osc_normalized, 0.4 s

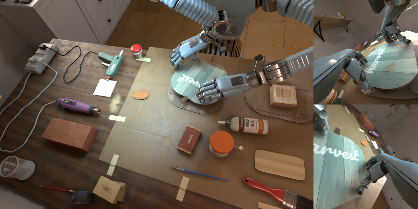R 418 -116 50, -24 6 -97, 46 -87 -16, 83, tips 16 41 128, 23 143 127, 6 138 128, -11 136 122, -28 139 106. L 559 31 53, -6 -22 -97, -38 91 -18, 101, tips 16 -30 126, 25 -147 127, 6 -147 127, -11 -148 123, -27 -151 106. Camera 1020 50 774, -42 -29 -86, -31 94 -16

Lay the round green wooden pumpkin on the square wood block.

[-0.013, -0.037, 0.006, 0.000, 0.000, 0.000, -0.61, -0.004, -0.025, -0.007, 0.001, 0.017, -0.002, -0.005, 0.006, 0.002, 0.000, 0.000, 0.000, 0.000, 0.000, 0.000, 0.015, 0.045, 0.008, 0.000, 0.000, 0.000, -0.81, 0.000, 0.000, 0.000, 0.000, 0.000, 0.000, 0.000, 0.000, 0.000, 0.000, 0.000, 0.000, 0.000, 0.000, 0.000]
